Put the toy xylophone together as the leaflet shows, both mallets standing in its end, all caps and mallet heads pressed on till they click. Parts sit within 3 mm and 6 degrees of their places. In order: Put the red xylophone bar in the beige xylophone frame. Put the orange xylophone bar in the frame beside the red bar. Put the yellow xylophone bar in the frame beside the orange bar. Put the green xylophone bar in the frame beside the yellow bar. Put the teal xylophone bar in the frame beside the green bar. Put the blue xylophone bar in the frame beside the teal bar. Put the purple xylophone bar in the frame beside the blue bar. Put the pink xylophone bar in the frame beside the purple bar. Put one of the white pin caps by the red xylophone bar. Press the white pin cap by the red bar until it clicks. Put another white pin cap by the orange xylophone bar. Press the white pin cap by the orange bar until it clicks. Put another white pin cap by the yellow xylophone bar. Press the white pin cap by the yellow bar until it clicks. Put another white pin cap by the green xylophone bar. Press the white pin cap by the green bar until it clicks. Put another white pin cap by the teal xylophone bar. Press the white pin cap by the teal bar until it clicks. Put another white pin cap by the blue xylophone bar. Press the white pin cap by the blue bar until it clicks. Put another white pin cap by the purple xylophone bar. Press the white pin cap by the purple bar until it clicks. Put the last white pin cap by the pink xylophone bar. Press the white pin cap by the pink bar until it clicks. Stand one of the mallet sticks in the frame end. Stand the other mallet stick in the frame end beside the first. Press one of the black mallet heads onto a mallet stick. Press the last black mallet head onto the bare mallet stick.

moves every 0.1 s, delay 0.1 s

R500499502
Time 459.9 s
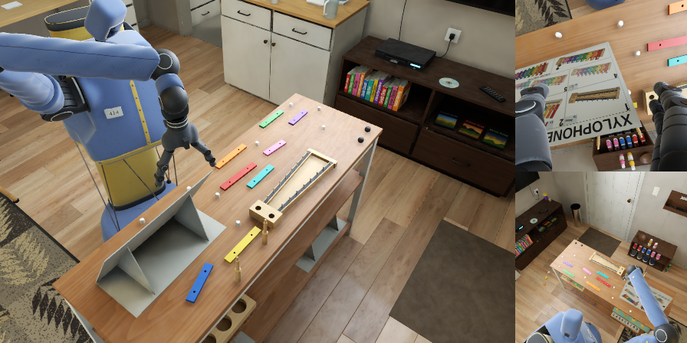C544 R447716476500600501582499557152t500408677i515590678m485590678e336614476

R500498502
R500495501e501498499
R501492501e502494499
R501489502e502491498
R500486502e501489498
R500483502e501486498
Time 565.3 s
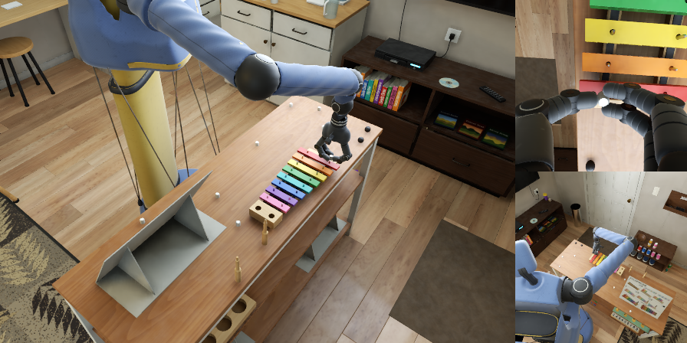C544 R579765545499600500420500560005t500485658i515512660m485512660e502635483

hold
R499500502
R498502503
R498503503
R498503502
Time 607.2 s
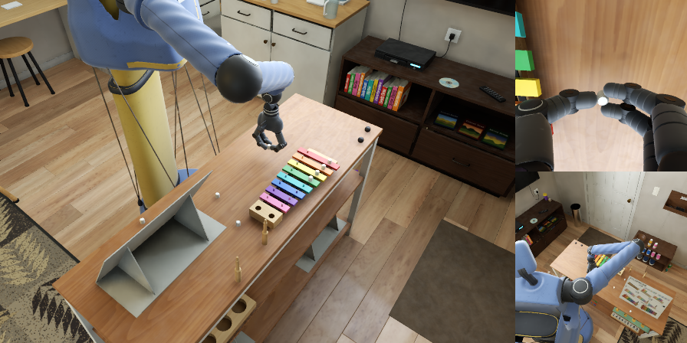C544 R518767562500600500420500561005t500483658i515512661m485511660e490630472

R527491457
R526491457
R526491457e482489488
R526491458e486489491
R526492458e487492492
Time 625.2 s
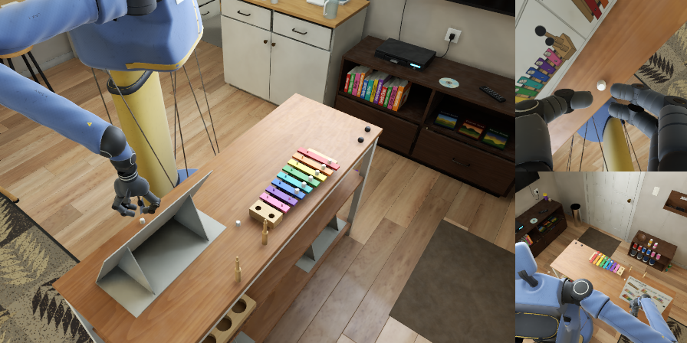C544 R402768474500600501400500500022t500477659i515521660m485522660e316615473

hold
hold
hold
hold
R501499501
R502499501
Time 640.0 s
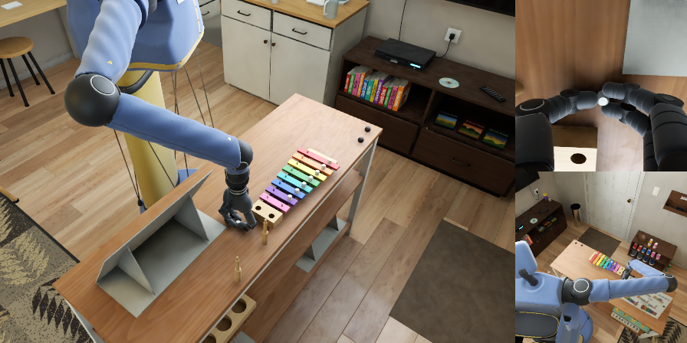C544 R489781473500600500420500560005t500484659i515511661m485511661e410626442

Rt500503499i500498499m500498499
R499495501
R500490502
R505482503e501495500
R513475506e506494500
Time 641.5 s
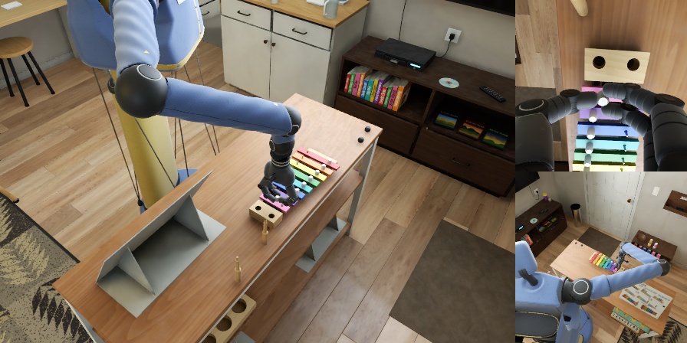C544 R525761486500600500420500560005t500484659i515511660m485511660e439623446

R502509502
hold
hold
hold
R499499502
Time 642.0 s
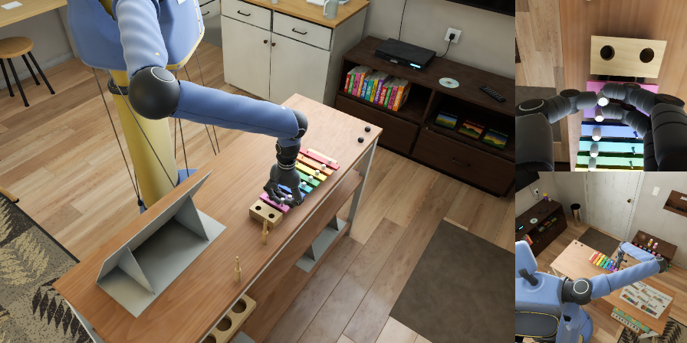C544 R528765487500600500420500560005t500484659i515511660m485511660e444625448

R499501501
R499503501
R499503501
R499504501
R499505501
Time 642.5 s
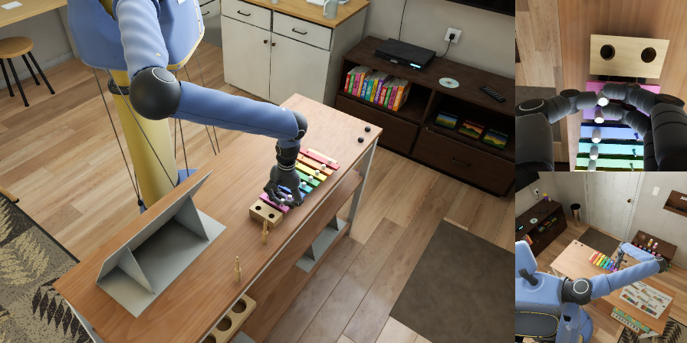C544 R528767487500600500420500560005t500484659i515511660m485511660e444625448

R499505501
R499503502
R499501502
hold
hold
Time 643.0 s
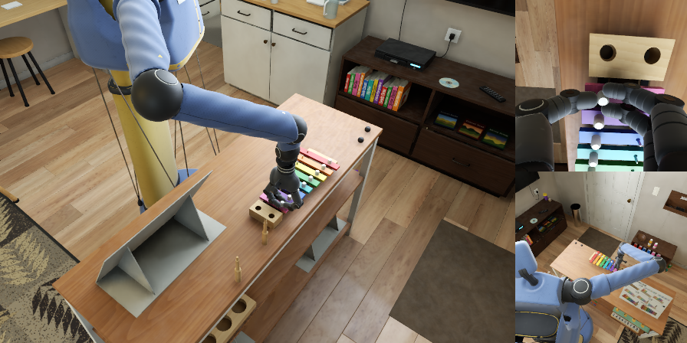C544 R528770487500600500420500560004t500484659i515511660m485511660e445627448

hold
R499497501t500501500i500499500m500499500
Rt500499500i500501500m500501500
Rt500498500i500502500m500502500
R500497501t500496500i500504500m500504500
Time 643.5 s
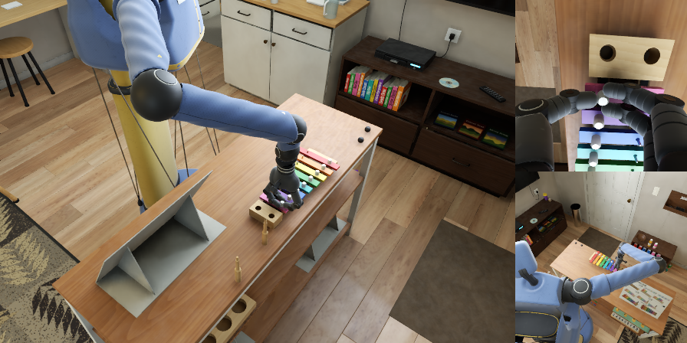C544 R528770487500600500420500560006t500483659i515512661m485512661e444626448

R500496501t500495500i500505500m500505500
R499493501t500493500i500509500m500509500
R498489502t500497500e498494499
R496487504
R493489506
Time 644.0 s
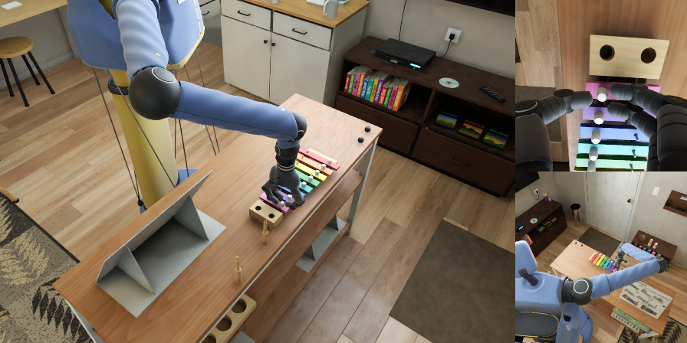C544 R528766488500600500420500560022t500477659i515521661m485521661e444625448

R488493509
R485498512
R490504508m500500499
R496508503
R499509501
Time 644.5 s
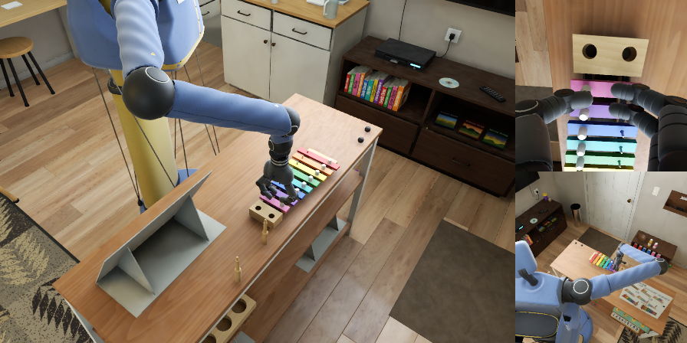C544 R523766491500600500420500560022t500477659i515522661m485522660e441624447

R499508501
R498507502t500498502
hold
Rt500497504
Rt500497505
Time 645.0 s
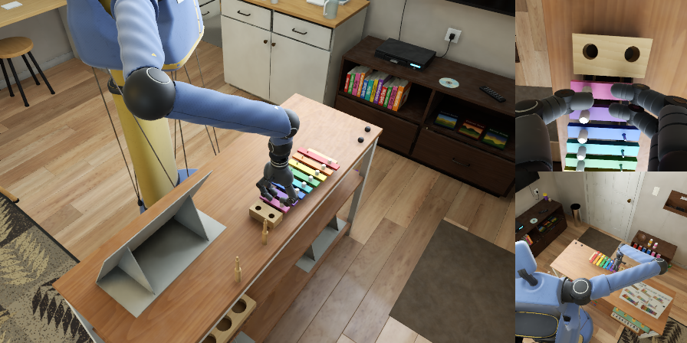C544 R523767491501600499420501560021t500479655i515522661m485522660e441625447

R498504502t500494506i500502499m500502500
R498498502t500493506
R497490501t500492507
R497480494t500493505i500501500
R495471485t500499500
R491468473t500502497e476486494
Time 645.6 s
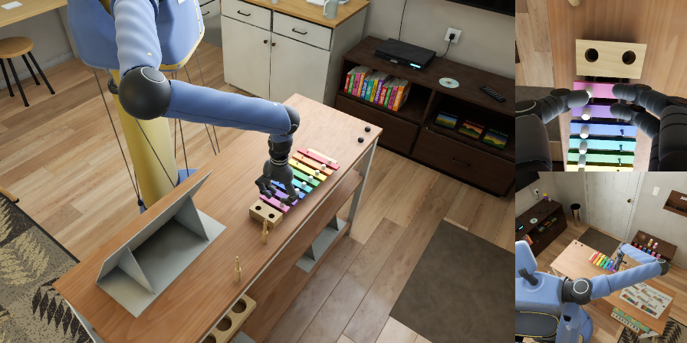C544 R522762489500600500420500560030t500471662i515524660m485524660e439624446

R488469463t500503497
R487472458
R487476457
R488479456
R488483457
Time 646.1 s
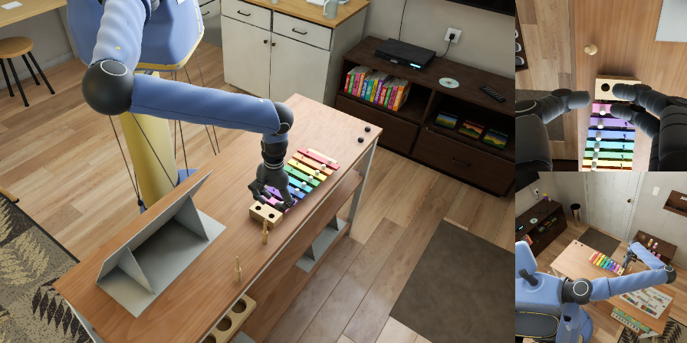C544 R516747467501600500420500560028t500474659i515524660m485524660e421618443

R489492467
R493499479
R496501491
hold
hold
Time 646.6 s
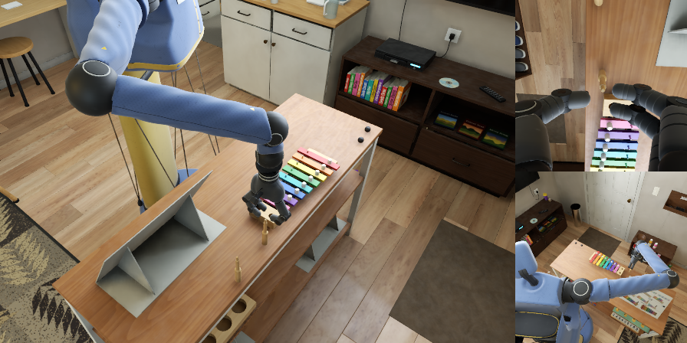C544 R513745453500600500420500560028t500474659i515524660m485524660e413618442

hold
R499509501e506499500
R499522501
R500533501
R499541502
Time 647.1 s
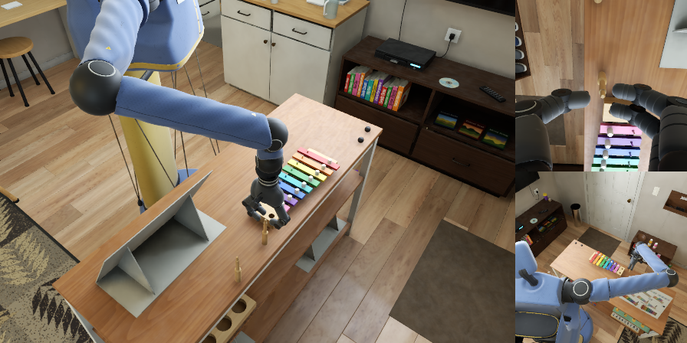C544 R513752453500600500420500560028t500474659i515524660m485524660e415618442

R498540501
R499535501
R499523501
R499513502
R499504502
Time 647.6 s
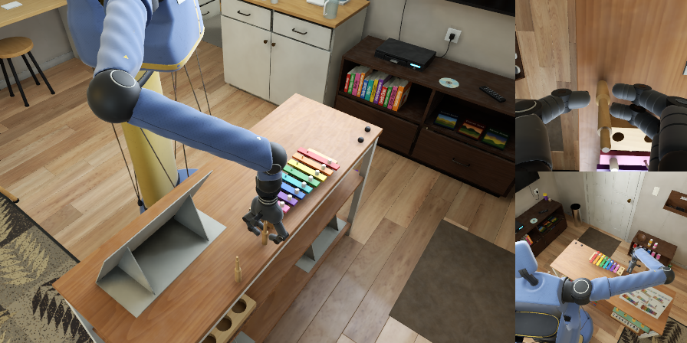C544 R512770453499600500420500560028t500474659i515524660m485524660e422624443

R499500501
hold
hold
Rt500504499i500496500m500496500
Rt500505499i500495500m500495500
Rt500504500
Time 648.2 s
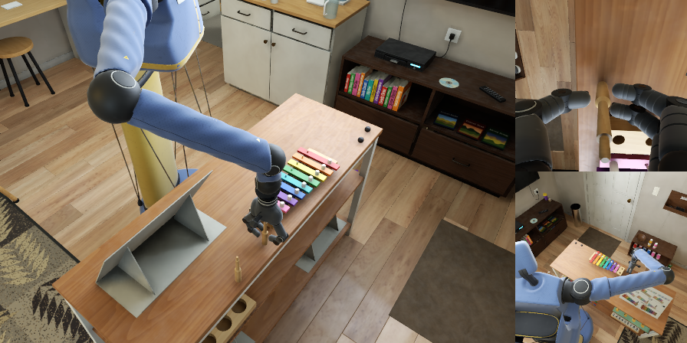C544 R512771453500600500420500560026t500475659i515523660m485523660e423624443

Rt500503500i500495500m500495500
Rt500503500i500495500m500495500
Rt500503500i500495500m500495500
Rt500504500i500495500m500495500
Rt500504500i500495500m500495500
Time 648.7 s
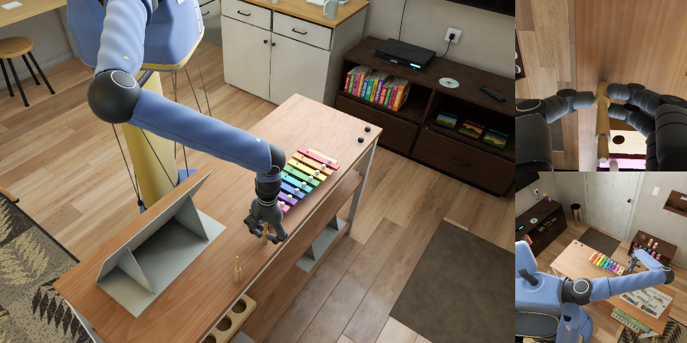C544 R512771453500600500420500560013t500480659i515516660m485515660e423624443

Rt500499500i500501500m500495500
Rt500500499i500499499m500500499
Rt500503498i500497498m500499499
Ri500497499m500500499
hold
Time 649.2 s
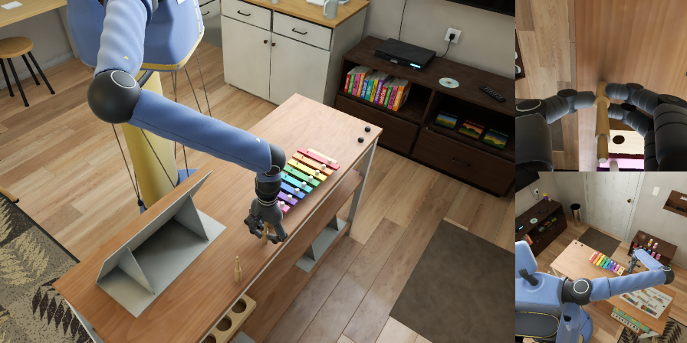C544 R512771453500600500420500560009t500481658i515514660m485512660e423624443

R499494502i500497499m500499499
R499490502e502497500
R501482506e501495500
R503476513e500495500
R505475524e503496500
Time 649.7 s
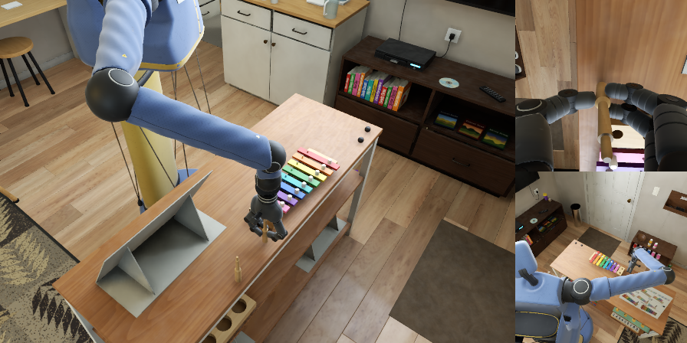C544 R513767454500600500420500560009t500482658i515514660m485512660e422623443

R508477534e509497501
R510480539m500498500e512497501
R510486538t500503499e516499502
R507496528i500496498m500498499e515501502
R504502517
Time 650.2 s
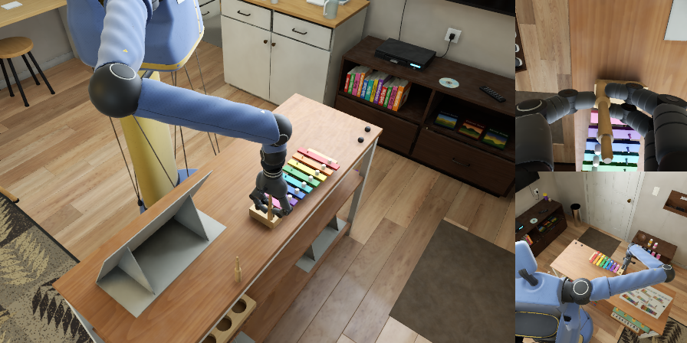C544 R517757471500600499420501560008t500482658i515514660m485512660e425621443

R501503509t500502499i500497499
hold
hold
hold
R500501501
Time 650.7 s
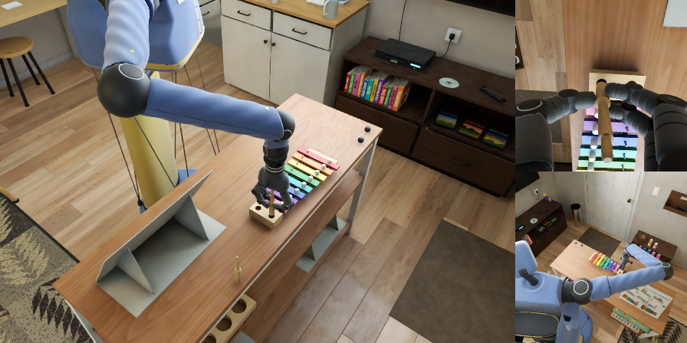C544 R518758476500600500420500560008t500482658i515514660m485512660e428621444

R500504502
R499506502
R498507501
R499508500
R499509501
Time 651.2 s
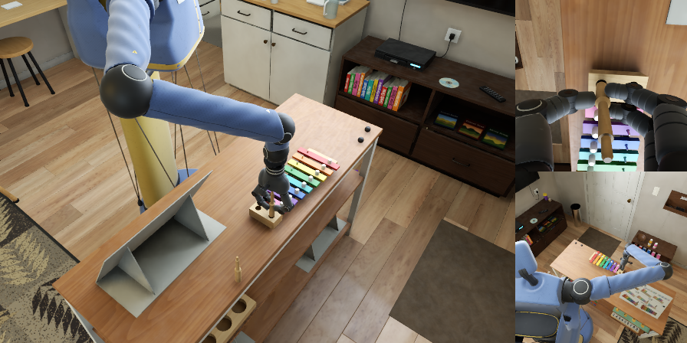C544 R518761476500600500420500560008t500482658i515514660m485512660e430622444

R499512502
R499513502
R500511501
R500507501
R499503501
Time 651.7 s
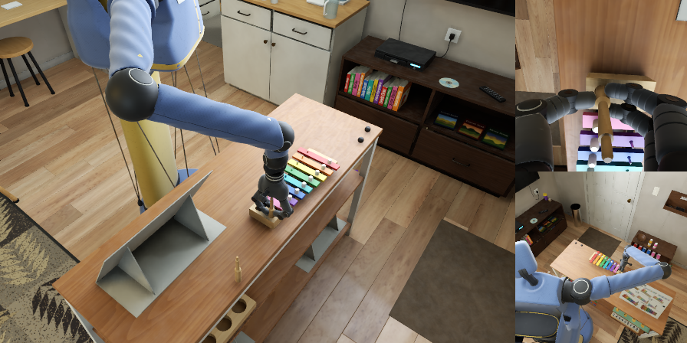C544 R518768476500600500420500560008t500482658i515514660m485512660e432624445

hold
hold
Rt500501500i500498499m500499500
R499498501i500499500
Rt500499500i500501500m500501500
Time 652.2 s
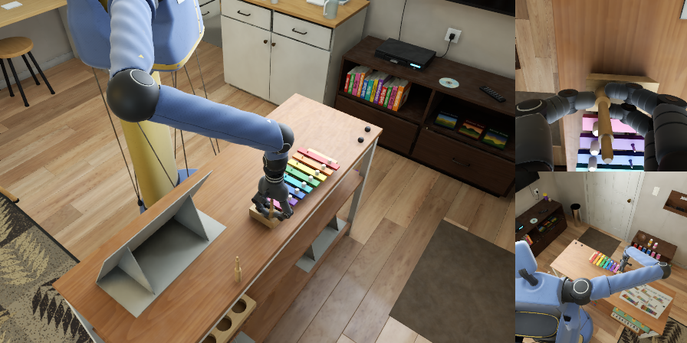C544 R518769476500600500420500560008t500482658i515514660m485512660e432625445

R499497501t500498500i500502500m500502500
R499495502t500496500i500504500m500504500
R499491502t500495500i500505500m500505500
R499477501t500493500i500509500m500510500
R500463500t500496500i500507500
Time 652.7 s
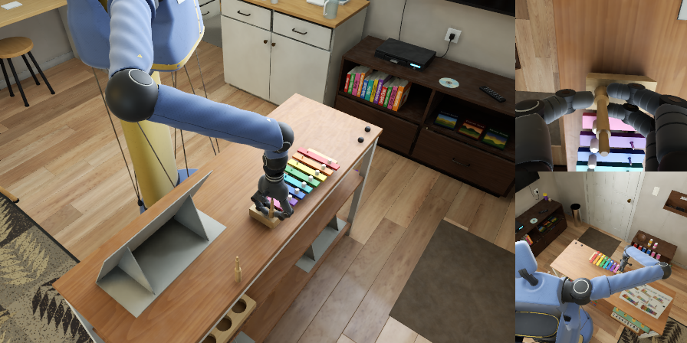C544 R518768476500600500420500560016t500478659i515518661m485516660e431624445

R499452499500498500500e487484497
R496449495500495500500
R489459479500489501500
R481473461500484501500
R478486452500482501500
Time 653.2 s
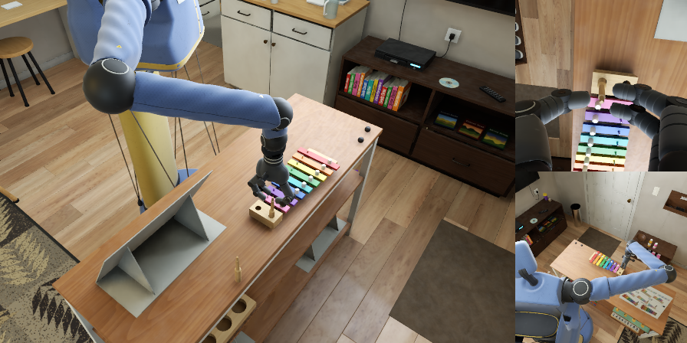C544 R516745471501600500415501553028t500474659i515524661m485524660e420617443

R476492450500482501500
R477494451500482501500
R477495452499482500500
R476495451499482500500
R475496451499482500500
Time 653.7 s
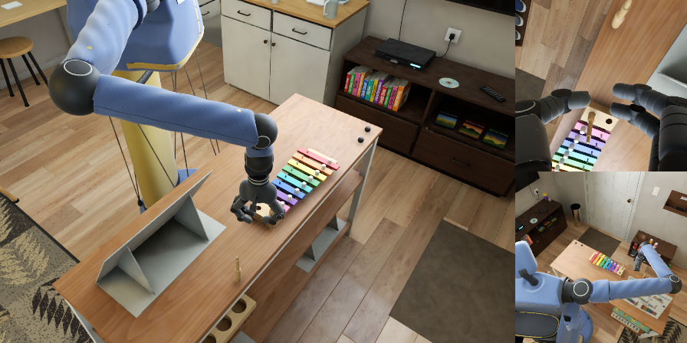C544 R504741444500600500402500521028t500474659i515524661m485524660e402618442

R476499451499482500500
R478503454500483500500
R484508466499487500500
R489511480499492500500
R495507492499496500500
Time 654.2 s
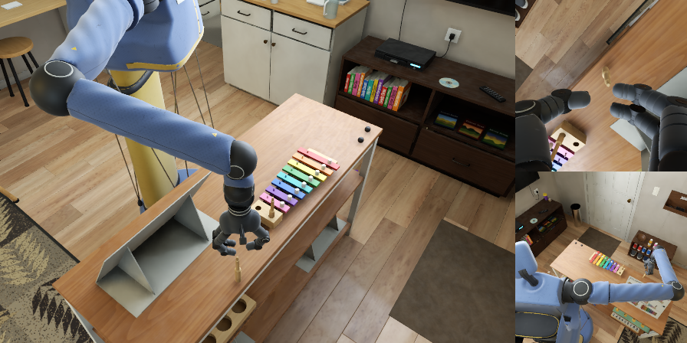C544 R493743418500600501401501489028t500474659i515524661m485524660e394619442

hold
hold
hold
R498508505
R498519507
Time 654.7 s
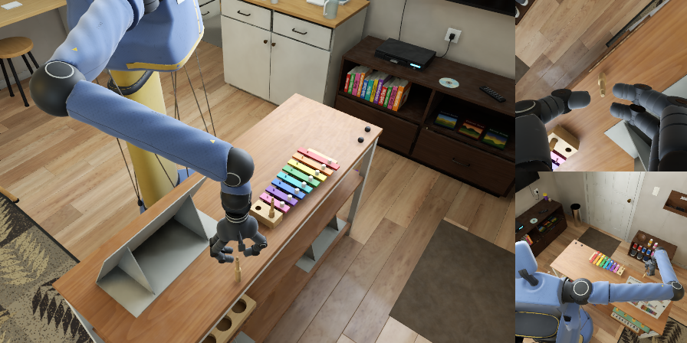C544 R492745416500600500401500486028t500474659i515524661m485524660e393619442

R498532506e516501498
R499541503
R500541501
R498536501
R498524502
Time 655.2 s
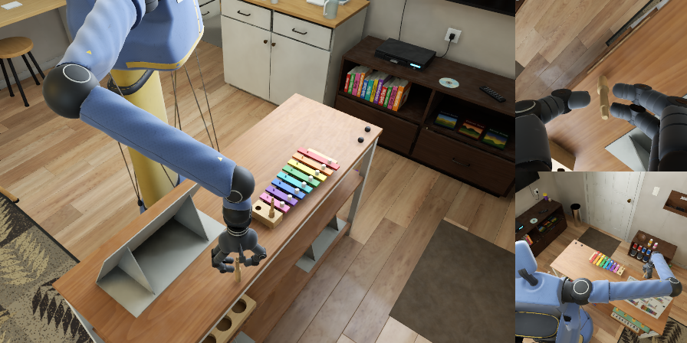C544 R492763418500600500401500486028t500474659i515524661m485524660e401620442

R498512501
R499503501
hold
R500499502
hold
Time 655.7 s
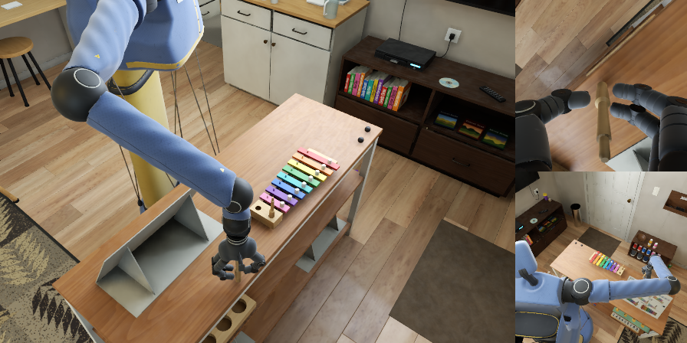C544 R491771418500600500401500486028t500474659i515524661m485524660e404622442

hold
hold
Rt500507500i500494499m500495500
hold
Rt500506500m500495500
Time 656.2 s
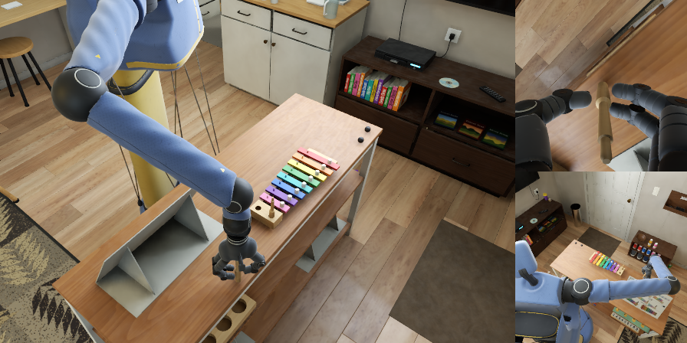C544 R491771418500600500401500486022t500477659i515522660m485522660e404622442

Rt500503500i500495500m500495500
Rt500502500i500495500m500495500
Rt500503500i500495500m500495500
Rt500503500i500495500m500495500
Rt500499500i500501500m500495500
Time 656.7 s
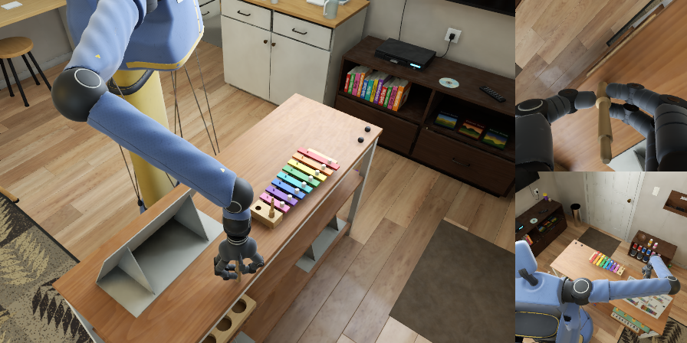C544 R491771418500600500401500486010t500482659i515515660m485515660e404622442

Rt500501498i500499499m500499499
R499498501t500503497i500498498m500499498
R499496501t500503498m500501499
R499493501i500497499m500499499
R500485505m500499500
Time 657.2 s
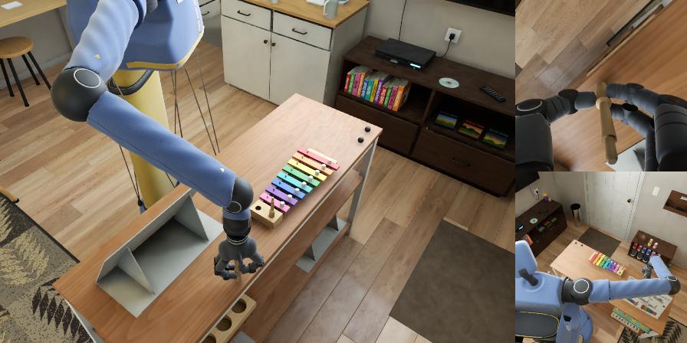C544 R491771418500600500401500486009t500483658i515515660m485514660e404622442

R502475512
R505469522t500502500
R507469534
R510472543t500503499i500497499m500498499
R511476546
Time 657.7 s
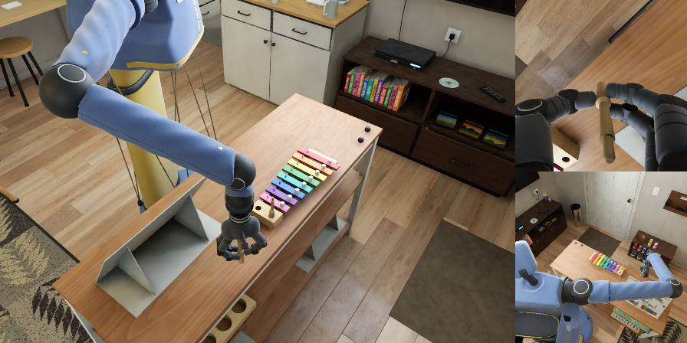C544 R494757429501600500401501486009t500483658i515515660m485513660e398620442

R511479547
R510479547t500503499i500496498m500498499
R510479548
R511479547
R511480548
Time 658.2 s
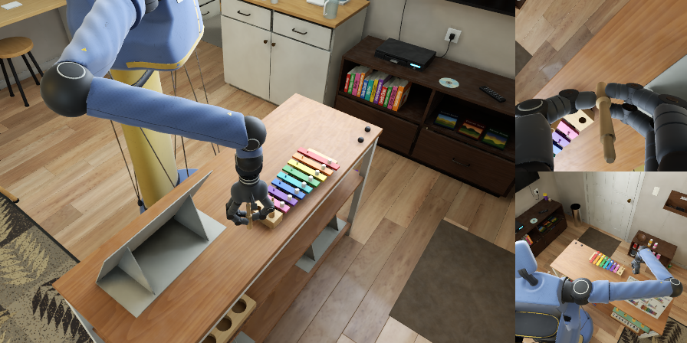C544 R500746454501600499401501486008t500483658i515514660m485513660e399619442

R511481548
R511489548
R510502547
R509519540
R506534527e532496501
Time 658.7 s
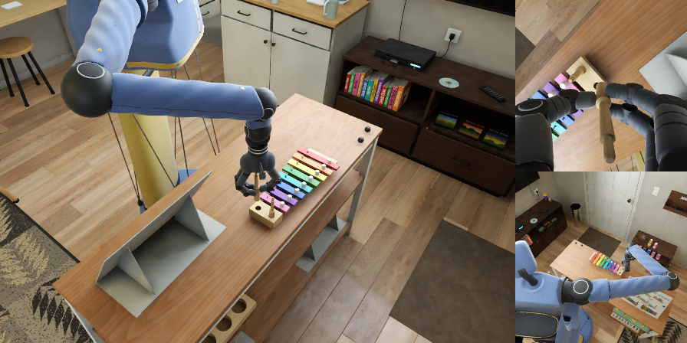C544 R505743480500600500401500486008t500483658i515514660m485513660e410619442

R502537514e525496502
R500533508e519499502
R499521504
hold
hold
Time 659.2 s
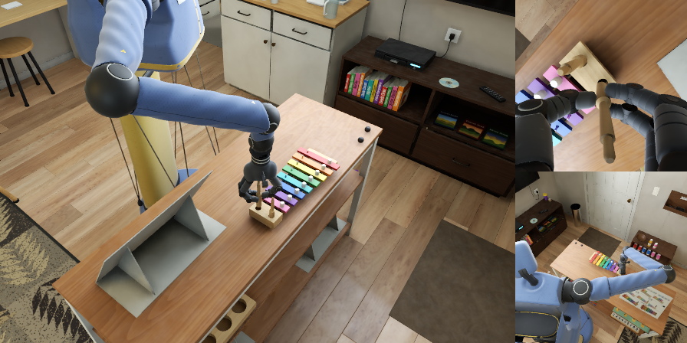C544 R507758485500600500401500486008t500483658i515514660m485513660e422620443

hold
hold
R499501501
R498504501
R497506500
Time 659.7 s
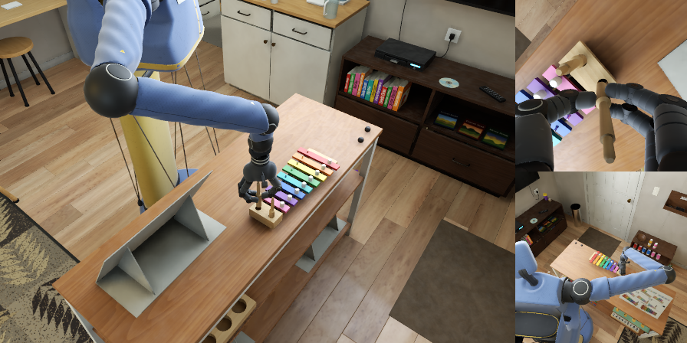C544 R507759485500600500401500486008t500483658i515514660m485513660e422620443

R498507501
R499508501
R500510501
R500512501
R499513501
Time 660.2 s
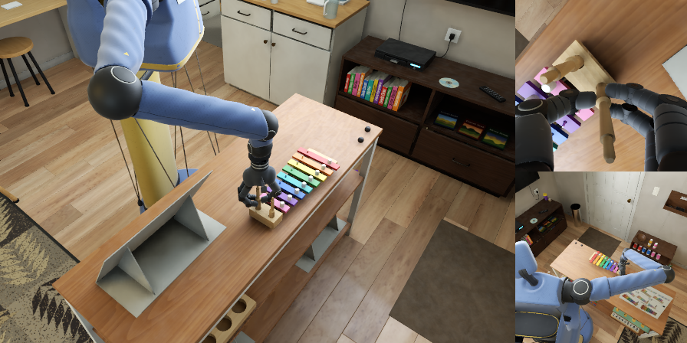C544 R506765485500600500401500486008t500483658i515514660m485513660e423622443

R499511501
R498508501
R499503501
hold
hold
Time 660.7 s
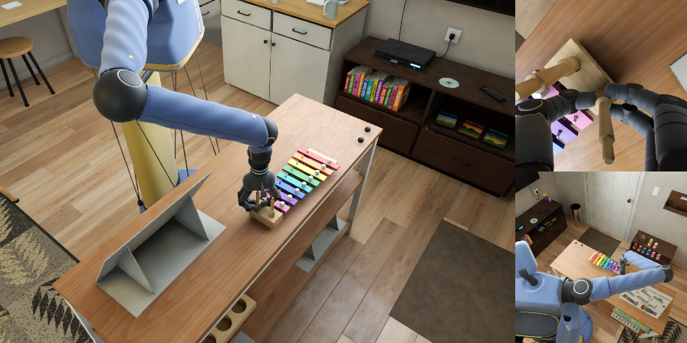C544 R506770485500600500401500486008t500483658i515514660m485513660e426624444

hold
Rt500501499i500498499
R499497501t500500499i500499500m500499500
Rt500498500i500502500m500502500
Rt500497500i500503500m500503500
R500496502t500496500i500504500m500505500
R500491502t500493500i500508500m500509500
